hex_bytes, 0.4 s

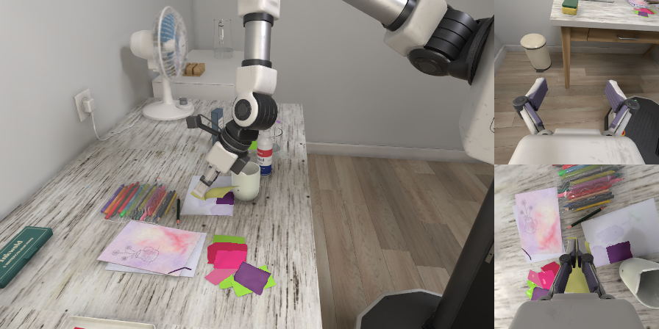R -97 414 619, -52 85 5, 29 12 95, 2. L 432 456 -12, -89 40 20, 20 -5 98, 96. Camera 503, 0 49 87, 100 -1 0

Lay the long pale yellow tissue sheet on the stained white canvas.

8F1A5C8B74A48AEBC0FD2800800800800800800000
